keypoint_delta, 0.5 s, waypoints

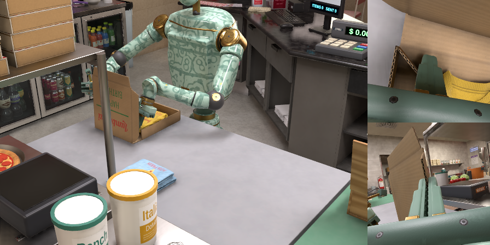R -435 752 1987, 20 -43 -88, -98 -5 -20, 2. L -227 917 1865, -36 90 -25, -76 -13 64, 0. Base. Camera 1810, -1 43 90, 100 1 0

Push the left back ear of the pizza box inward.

R500500500496499499504499501 L476499487
